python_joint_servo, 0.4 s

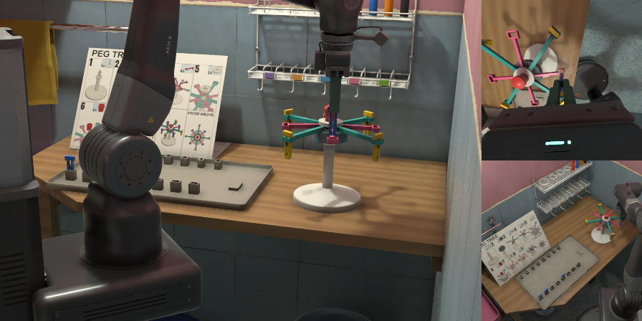R joints -9 23 81 1 75 40, 529 11 252, 1 1 -100, -51 -86 -2, 7. Torso joints 421. Base. Camera -300 -1207 609, 43 85 -31, 90 -45 1
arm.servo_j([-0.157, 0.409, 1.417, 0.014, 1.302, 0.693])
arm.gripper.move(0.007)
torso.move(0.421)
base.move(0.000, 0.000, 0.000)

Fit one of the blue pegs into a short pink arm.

arm.servo_j([-0.150, 0.415, 1.417, 0.023, 1.295, 0.674])
arm.gripper.move(0.000)
